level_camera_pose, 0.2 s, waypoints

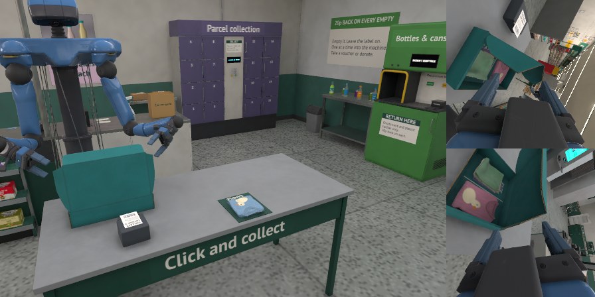R -822 541 1239, 86 52 -4, 47 -80 -37, 88. L -373 535 1477, -48 48 -74, -18 -88 -45, 86. Base. Camera 830, 0 34 94, 100 1 0
R294635560586552496547420463088 L407634619452548426482412455086 B500500500

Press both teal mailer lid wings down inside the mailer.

R298635554580560496556424466088 L411634614457556429483418445086
